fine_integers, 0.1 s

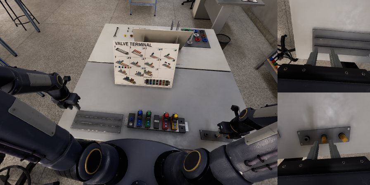R 259 -421 59, -1 -1 -100, 0 -100 1, 28. L 302 383 134, -1 0 -100, -1 -100 0, 32. Base. Head 6 57. Camera 41 7 737, 55 5 -84, 10 -100 0
25860,-42113,5940,31364,-70,-87,2806,30176,38317,13369,-31391,98,81,3190,0,0,0,977,9901

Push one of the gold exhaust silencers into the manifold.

26126,-42184,4083,31370,-144,-109,2806,30243,38271,13364,-31395,99,87,3190,4,0,-1,970,9896
